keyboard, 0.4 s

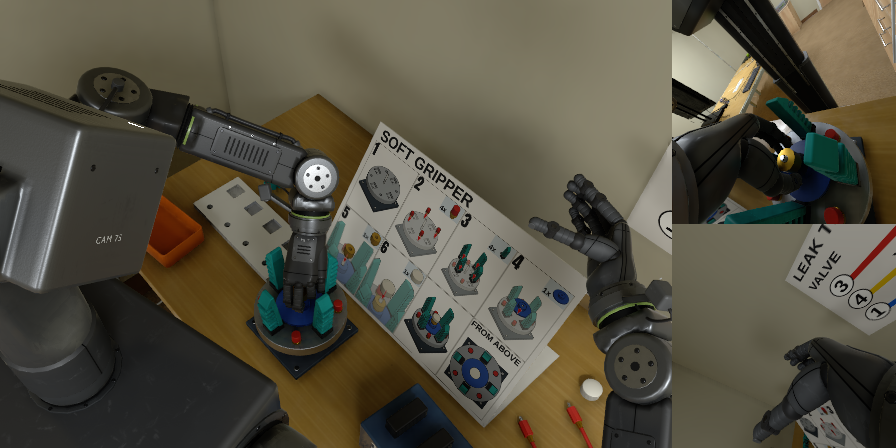R 253 554 473, -71 -17 68, 67 15 73, 81, tips 13 -10 103, 18 89 104, 3 90 105, -11 90 102, -24 88 86. L -55 880 565, 2 100 1, 16 -1 99, 33, tips 12 -16 104, 20 -62 105, 5 -62 105, -9 -34 55, -18 -33 49. Base. Camera 998, 0 78 62, 100 0 0

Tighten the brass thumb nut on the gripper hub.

L> a2 w1 q13
